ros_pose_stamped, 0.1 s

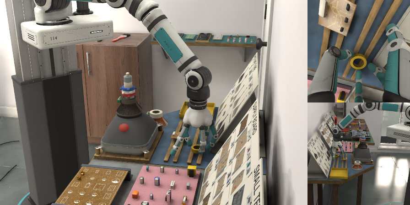R 682 240 29, 0 0 -100, 98 21 0, 52, tips 0 -33 146, 97 -32 141, 20 28 146, -20 28 146, -97 -32 142. Base. Camera 1675 -618 710, -77 52 -37, 57 82 -2
pose: {position: {x: 0.6824, y: 0.2395, z: 0.0287}, orientation: {x: 0.628, y: 0.779, z: 0.001, w: 0.001}}
gripper: {position: 0.0520}
thumb: {thumb_x: 0.0000, thumb_y: -0.0333, thumb_z: 0.1457}
index: {index_x: 0.0970, index_y: -0.0316, index_z: 0.1407}
middle: {middle_x: 0.0203, middle_y: 0.0279, middle_z: 0.1461}
ring: {ring_x: -0.0200, ring_y: 0.0277, ring_z: 0.1462}
little: {little_x: -0.0972, little_y: -0.0317, little_z: 0.1418}
base: {forward: 0.0000, left: 0.0000, turn_left: 0.000}

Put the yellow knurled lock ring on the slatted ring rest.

pose: {position: {x: 0.6822, y: 0.2403, z: 0.0548}, orientation: {x: 0.627, y: 0.779, z: 0.001, w: 0.001}}
gripper: {position: 0.0738}
thumb: {thumb_x: 0.0000, thumb_y: -0.0431, thumb_z: 0.1467}
index: {index_x: 0.1100, index_y: -0.0356, index_z: 0.1316}
middle: {middle_x: 0.0294, middle_y: 0.0402, middle_z: 0.1467}
ring: {ring_x: -0.0256, ring_y: 0.0354, ring_z: 0.1467}
little: {little_x: -0.1075, little_y: -0.0353, little_z: 0.1336}
base: {forward: 0.0000, left: 0.0001, turn_left: 0.000}
